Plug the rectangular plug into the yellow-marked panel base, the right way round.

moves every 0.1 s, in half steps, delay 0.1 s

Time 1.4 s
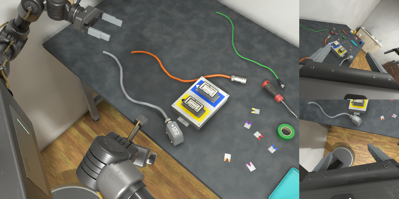C559 R485716338508591542595506469110e517655262 L467715448591521465474462411110e361744464

hold
L507504492503502501500
L518512478506504504500
L534520461512506507500
L546526449519512511497
L552532442524516513500
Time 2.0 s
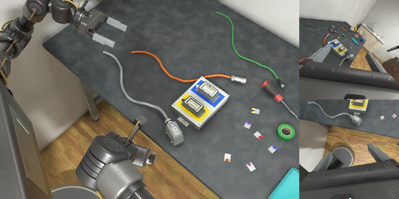C559 R485716339508591541595506469110e517655262 L474719441588528462471469409107e368741467

L553534441528518513500
L550532442529520515500e581452525
L544532445528522516496e577442525
L540532449528524516500e576442519
L540532449528526516500e581446512
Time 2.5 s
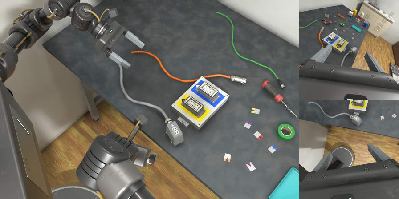C559 R485716339508591541595506469110e517655262 L486727427577547457459486410103e384732472

L539530452525526515500e582448505
L538532455525526515497e580450499
L535532454524526513500e581450492
L535534454522528514500e581448488
L535536454520528515500e581446483
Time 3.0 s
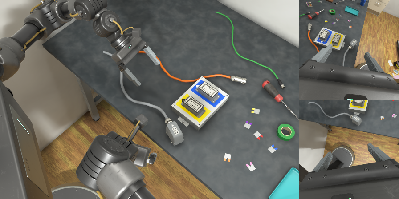C559 R485716339508591541595506469110e517655262 L496736414559566454439499421100e406718473

L535536454520528515497e582446476
L537540453520530513500e583448469
L538544450518532514500e583454460
L539554448518532514500e583456451
L541562447517530512496e587462442
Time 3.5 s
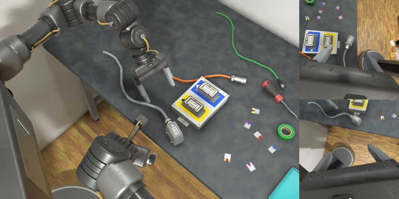C559 R485716339508591541595506469110e517655262 L506747402536581453419502442097e428705465

L536568451512524510500
L529568459508518507500
L519558471
L510544484
L503526492500500500500
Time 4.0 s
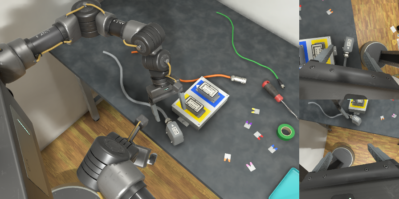C559 R485716338508591542595506469110e517655262 L514764391522587455410500456093e445703452

L501510497
hold
L500500500500500500497
hold
hold
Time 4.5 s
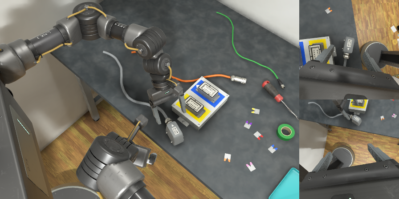C559 R485716338508591542595506469110e517655262 L514766390522587455410500456090e446705451

hold
hold
L502514495
L503530492500500500493
L505546487
L508554485500502500486
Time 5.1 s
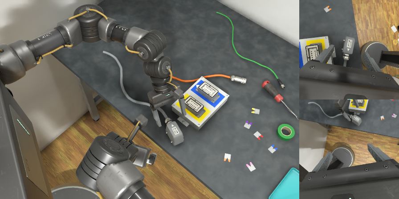C559 R485716338508591542595506469110e517655262 L515771389522587455410500456089e446707450

L507560483
L506558486502500499493
L504554485
L506546488499500498493
L505538491
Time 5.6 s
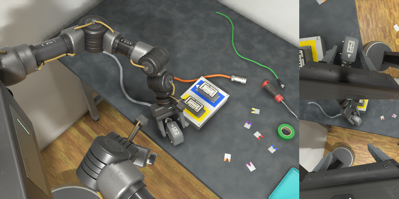C559 R485716338508591542595506469110e517655262 L516786385521587455410500457063e448715445

L504526494
L500514496
hold
hold
L501498502500500500466
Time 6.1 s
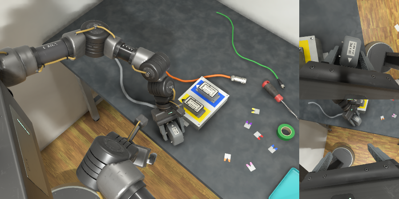C559 R485716338508591542595506469110e517655262 L517791384522586455410500457062e448719443

hold
L500500500
hold
hold
hold
L499482498
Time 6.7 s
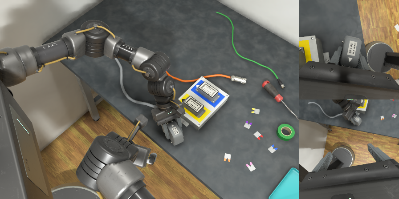C559 R485716338508591542595506469110e517655262 L517791384521586455410500457043e449719443

L499460498
L500434500
L500416500
L500402500
L500394500
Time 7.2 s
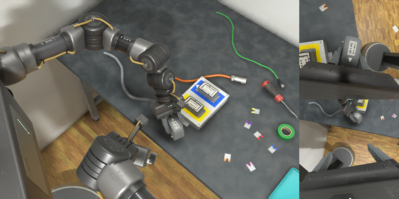C559 R485716339508591542595506469110e517655262 L517776384522586455410500457043e449712445

L500390500
L500388500e507414505
L501390502e503412501
L503390505e501410497
L508394512501494502500e497410495
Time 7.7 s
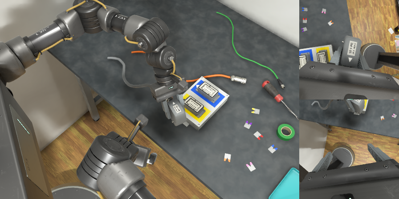C559 R485716338508591542595506469110e517655262 L517745385522586454410500457043e450689447

L518396523501486502500e491408495
L529408541500480500500e490420494
L540428559502478499500e493438490
L551464573503474501500
L556502579501474502500
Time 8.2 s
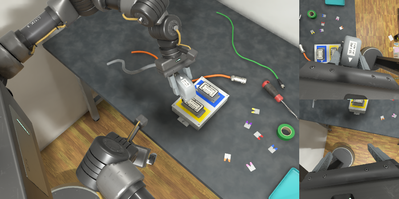C559 R485716338508591542595506469110e517655262 L525724395528586458417500444043e448672446

L551544573500474500500
L539574557502476499500
L524596540502482499500
L513602523502490499500
L505608511500494500500
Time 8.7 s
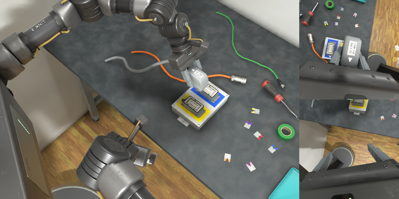C559 R485716339508591541595506469110e517655262 L535740410536586465430500429043e450679446

L502608504
L500594500
L497578499
L497560499
L497538499
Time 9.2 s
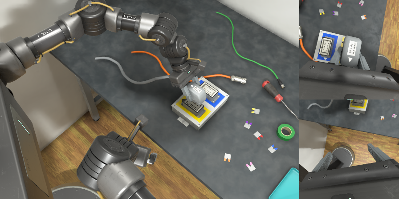C559 R485716339508591542595506469110e517655262 L536765411536586465431500427043e450695447

L497518499
hold
hold
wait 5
L497502499503502501500
L497508499
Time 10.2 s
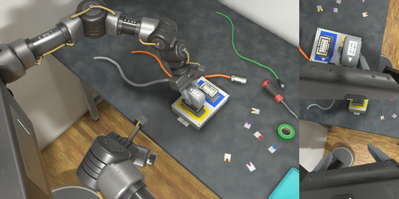C559 R485716339508591542595506469110e517655262 L536769411536586465431500428043e451698446

L500510500
L500506500
L500502500
hold
hold
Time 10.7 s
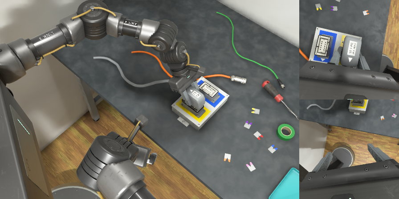C559 R485716339508591542595506469110e517655262 L536771411536587466431500428043e451699446

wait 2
L497502499
L498504501498500501500
L498506501
L500506500
L499508498
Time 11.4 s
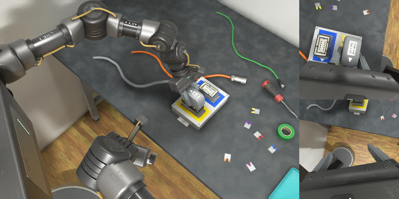C559 R485716339508591542595506469110e517655262 L536772411536587465431499428043e451700446

L498508501
L498508501500498500500
L498506501
hold
hold
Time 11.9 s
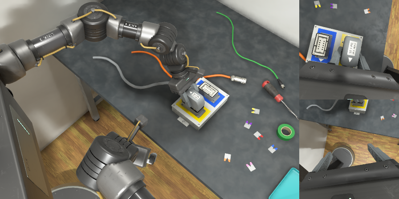C559 R485716339508591542595506469110e517655262 L536774411536586465431500428043e451701446

L499508498
L499512498500500500513
hold
hold
hold
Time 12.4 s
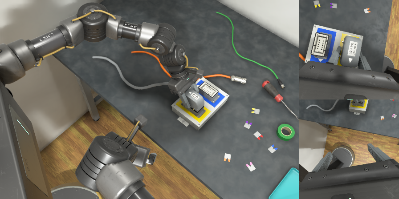C559 R485716338508591542595506469110e517655262 L535776411537586465431500428055e450702446

L500496500
L500478500
L499460498
L501444497
L503440496
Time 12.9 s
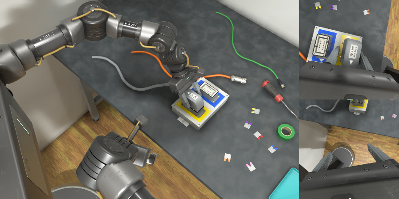C559 R485716339508591542595506469110e517655262 L536771410536586465431500428056e450698446

L504448494
L502464495
L503480496
hold
hold
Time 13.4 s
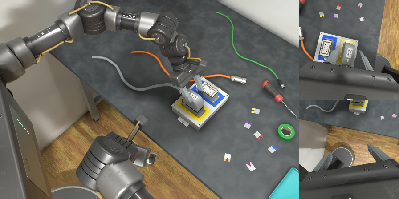C559 R485716338508591542595506469110e517655262 L536760409537586465431500428056e451693446

L497500499501500502460
L497500499500500500460
L500500500500500500460
hold
L500500500500500500460
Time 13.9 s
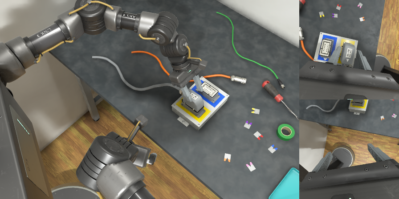C559 R485716338508591542595506469110e517655262 L536761409536586465431500428042e451693446

L499500498500500500473
hold
hold
hold
hold
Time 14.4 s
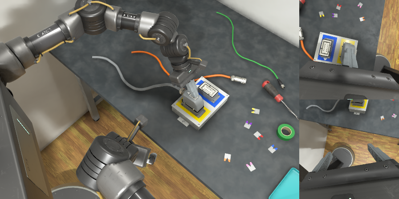C559 R485716338508591542595506469110e517655262 L536761409536587465431500428000e451693446

L500500500
L500508500
L500518500
L500522500
L500526500
L502532499
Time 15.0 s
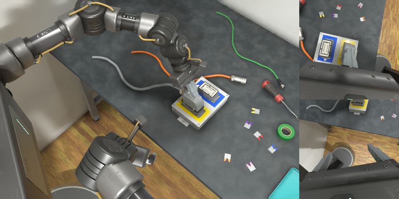C559 R485716338508591542595506469110e517655262 L537762409537586465431500428000e451694446

L502538499
L500544500
L500548500
hold
hold
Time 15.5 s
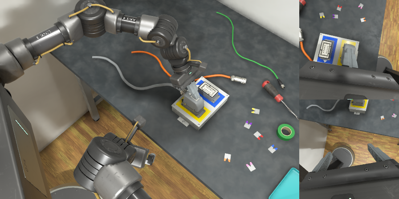C559 R484716338508590542595505469110e517655262 L538763409539585465431501428000e451696445

hold
hold
L495548503
L497554504
L496556502
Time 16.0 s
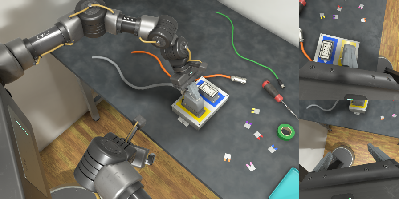C559 R484716338508590542595505469110e517655262 L538763409539585465431502427000e452696445

hold
hold
L495554503
L494546501
L494534501
L494522501
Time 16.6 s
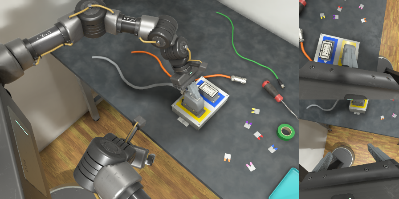C559 R484716338508590542595505469110e517655262 L538764409539585465431501427000e451696445

L493510499
L493500499
L493494499502500504540
L497492499501500502540
L500494500500500500540
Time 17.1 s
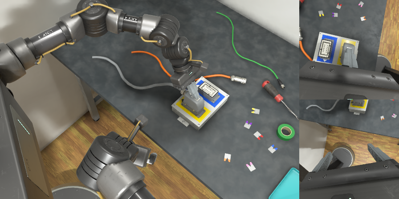C559 R485716339508591542595506469110e517655262 L537763409536587465431500427000e452695445

L500498500500500500540
L500500500500500500540
hold
hold
hold
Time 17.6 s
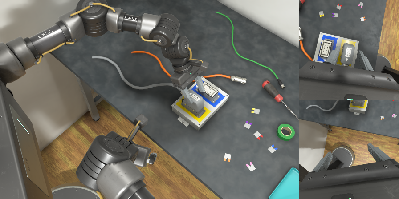C559 R485716339508591542595506469110e517655262 L537762409536587465431500427056e452694445

L500504500
L500518500
L500530500
L500534500
L500530500
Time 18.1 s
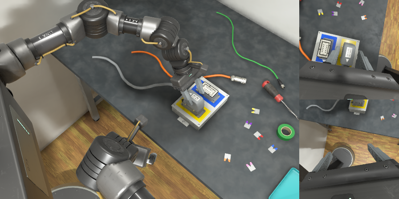C559 R485716338508591542595506469110e517655262 L538767409536587465431500428056e452697444

L498518501
hold
hold
L499500498500500500472
hold
hold
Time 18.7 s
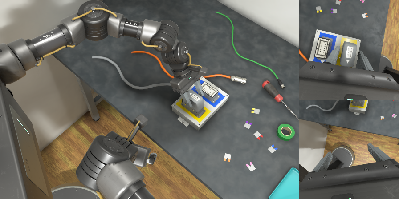C559 R485716338508591542595506469110e517655262 L537770409536587465431500428056e452698444

hold
hold
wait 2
L499494498
L499490498
hold
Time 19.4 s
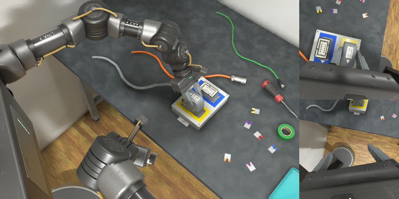C559 R485716339508591541595506469110e517655262 L537770409536587466431500427040e452698444

hold
hold
L499494498
L499498498499500498516
L499500498
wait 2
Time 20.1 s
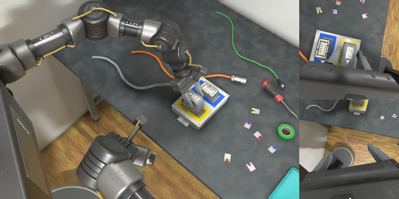C559 R485716338508591542595506469110e517655262 L538769409537586465431500428056e452698444

L497500504500500500509
L495486504
L494466505500500500506
L486446507
L475430508501500502506
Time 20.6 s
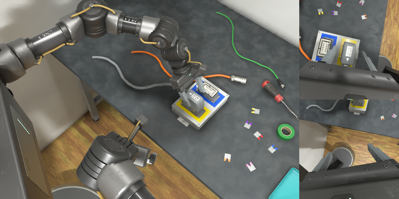C559 R485716338508591542595506469110e517655262 L536763410537586465431500428071e450695447

L461422512
L452420512500500500507
L451428513
L456440510498500501506
L468458507
